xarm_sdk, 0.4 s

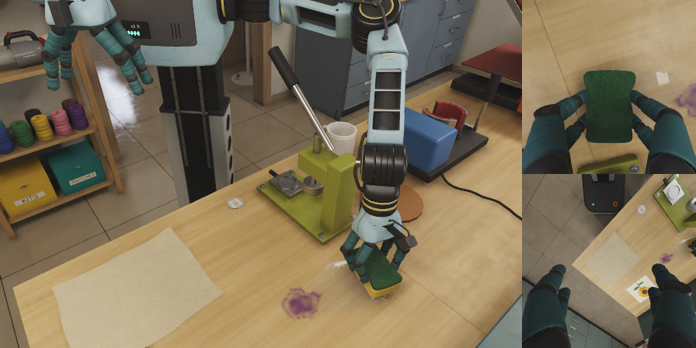R 473 53 387, 0 0 -100, 0 100 0, 112, tips 19 -66 131, 19 66 131, -19 66 131, -19 -66 131. L 488 519 35, 15 8 -98, 47 -88 0, 48, tips 19 32 132, 19 -32 132, -19 -32 131, -19 33 131. Camera 971 366 620, -78 -11 -62, -13 99 -1
right.set_servo_cartesian([473.0, 53.0, 387.4, -179.8, -0.1, -180.0])
right.set_gripper_position(850)
right.move_thumb(18.6, -65.8, 131.2)
right.move_index(18.6, 65.7, 131.2)
right.move_middle(-18.6, 65.7, 131.2)
right.move_ring(-18.6, -65.7, 131.2)
left.set_servo_cartesian([487.5, 518.5, 34.6, -180.0, -10.1, 28.3])
left.set_gripper_position(362)
left.move_thumb(18.6, 32.1, 131.7)
left.move_index(18.6, -31.7, 131.8)
left.move_middle(-18.6, -32.1, 131.4)
left.move_ring(-18.6, 33.2, 131.2)

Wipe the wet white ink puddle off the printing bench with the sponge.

right.set_servo_cartesian([472.4, 51.4, 387.9, -179.9, 0.0, -180.0])
left.set_servo_cartesian([453.0, 566.6, 49.2, -179.9, -10.0, 28.3])
left.set_gripper_position(249)
left.move_thumb(18.6, 28.6, 131.4)
left.move_index(18.6, -26.6, 130.5)
left.move_middle(-18.6, -27.4, 130.4)
left.move_ring(-18.6, 27.2, 131.3)
